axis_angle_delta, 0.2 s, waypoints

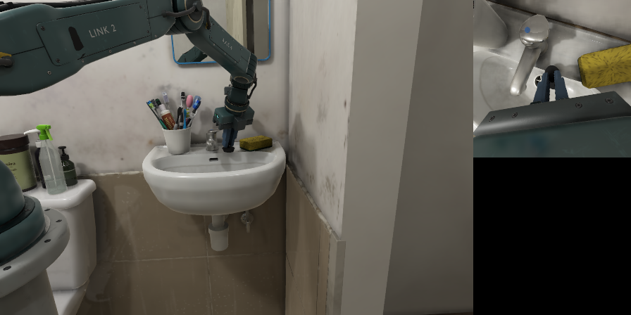R 641 -255 847, 40 21 -89, 50 -86 2, 11. Camera -261 -265 1073, 96 -1 -29, -3 -100 -4

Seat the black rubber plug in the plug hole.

position: -3.1 -0.6 -3.7; rotation: 0.00 0.03 1.00 17.1; gripper: 0.0
